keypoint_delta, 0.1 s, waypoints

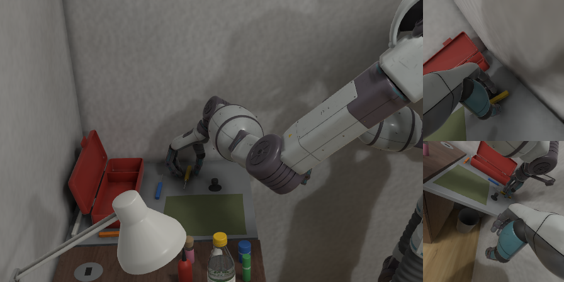R 217 1009 1628, 0 100 0, -97 0 26, 46, tips 21 25 153, 30 92 154, 6 91 154. L -117 1022 1719, 0 100 -1, 99 0 -11, 32, tips 22 -32 153, 30 -85 155, 6 -84 155. Base. Camera 1043, -2 47 88, 100 4 0

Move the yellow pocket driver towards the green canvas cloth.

R500500500497500500505500498t500500500i500500500m500500500 L501504499493500503502499501t500500500i500502500m500502500 B500500500
